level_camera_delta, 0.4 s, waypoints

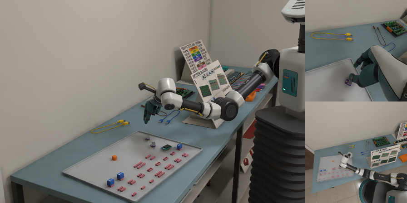R -32 619 1601, -31 95 -4, -16 -1 99, 9, tips 15 30 124, 15 64 125, 6 43 74, -10 40 66, -21 39 59. Base. Camera 722, 0 31 95, 100 0 0

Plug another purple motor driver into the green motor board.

R520549488499509503499t500500500i500500500r500500499l500499500 B500500500
